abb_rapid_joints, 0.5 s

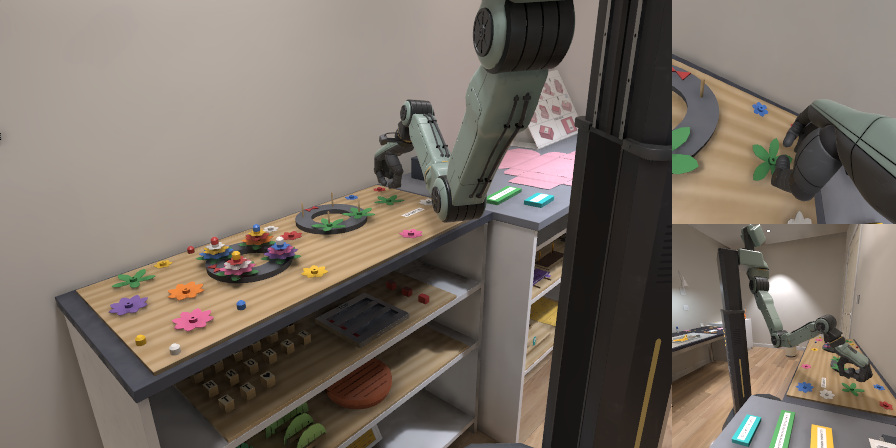R joints 80 30 89 10 -83 -15, 246 -643 55, 0 1 -100, 45 -89 -1, 7, tips 22 38 129, 24 75 131, 8 52 89, -13 49 80. Torso joints 575. Base. Camera 324 800 514, 6 -93 -37, -100 -4 -6
MoveAbsJ [80.3,29.5,89.2,10.4,-83.5,-14.9], vmax, fine, tool0;
g_MoveTo 7.0;
Set_thumb [21.9,37.7,128.9];
Set_index [23.8,75.5,131.0];
Set_middle [8.3,52.2,89.4];
Set_ring [-13.4,48.5,79.7];
Set_torso [575.4];
Set_base [0.0,0.0,0.0];

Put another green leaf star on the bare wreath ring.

MoveAbsJ [80.3,29.3,88.7,10.3,-82.2,-14.9], vmax, fine, tool0;
Set_thumb [22.0,37.8,128.9];
Set_index [23.1,75.6,130.9];
Set_middle [8.3,52.3,89.5];
Set_ring [-13.4,48.5,79.8];
